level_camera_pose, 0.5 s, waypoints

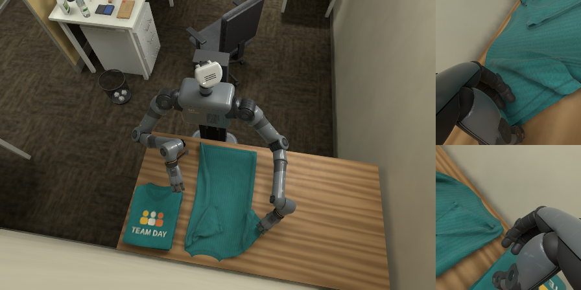R -202 1345 378, 3 99 -16, 21 -17 -96, 36, tips 17 20 123, 26 73 125, 6 73 125, -15 73 121. L 258 1531 199, -6 100 -5, 75 8 66, 37, tips 17 -20 124, 26 -73 125, 6 -74 125, -15 -74 121. Base. Camera 1557, 0 91 41, 100 0 0
R449836344503599484521483404036t500500500i500500500m500500500r500500500 L565883300494600495575508566037t500500500i500500500m500500500r500500500 B500500500

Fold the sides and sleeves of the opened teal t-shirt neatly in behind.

Ri500500499 L565884300495600496574507566037m500499500
